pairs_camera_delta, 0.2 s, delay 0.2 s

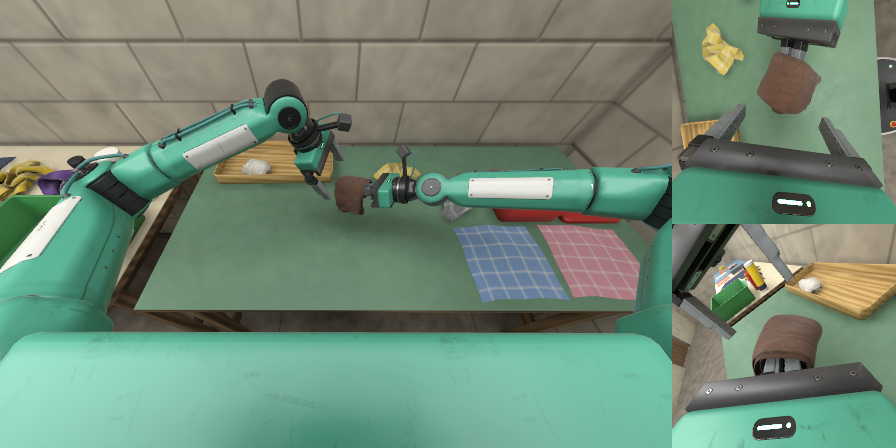R 43 -96 619, -87 -8 48, 44 -55 71, 4. L -8 -125 579, 40 43 81, -27 90 -34, 110. Base. Head 0 54. Camera 662, 0 -58 -81

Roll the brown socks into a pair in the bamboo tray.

R: position x=+0 y=+0 z=+0 rotation rx=+0.1 ry=+0.0 rz=+0.0 grip=-4 | L: position x=+13 y=+13 z=+23 | base forward=+0 left=+0 turn_left=+0.0
